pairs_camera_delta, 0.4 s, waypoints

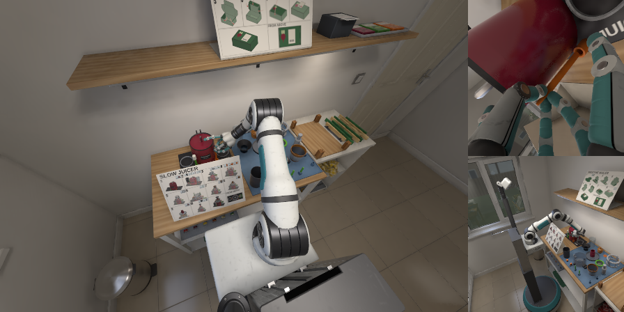R -115 -44 1002, -76 54 36, 23 74 -63, 4, tips 0 -10 146, 90 -29 145, 6 8 147, -6 8 147, -90 -29 145. Base. Head -20 52. Camera 912, 0 -61 -79

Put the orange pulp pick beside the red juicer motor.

position x=+0 y=+12 z=+15 grip=+5 thumb thumb_x=+0 thumb_y=+21 thumb_z=-14 index index_x=+0 index_y=+0 index_z=+0 middle middle_x=-12 middle_y=-20 middle_z=-16 ring ring_x=+12 ring_y=-19 ring_z=-16 little little_x=+0 little_y=+0 little_z=+0
